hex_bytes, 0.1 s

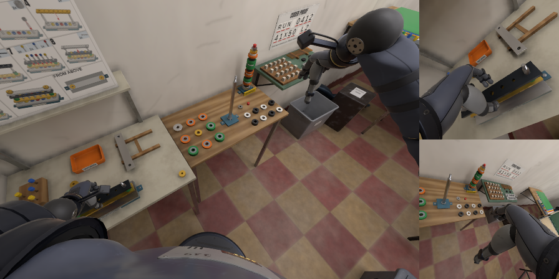R 294 333 432, 0 100 0, 18 0 98, 96, tips 15 -12 123, 21 106 124, 4 106 125, -13 107 122, -28 104 102. L -413 635 181, 0 100 -1, 55 -1 -84, 43, tips 15 -17 124, 24 -75 126, 7 -75 125, -10 -41 62, -22 -40 56. Base. Camera 1521, 0 82 58, 100 0 0

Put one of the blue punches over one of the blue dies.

8008008008008008000008008008008008008008008008008008008008008008007957987B17FE8017A9A558017DC80080081E800800821800800806819806808813800800800
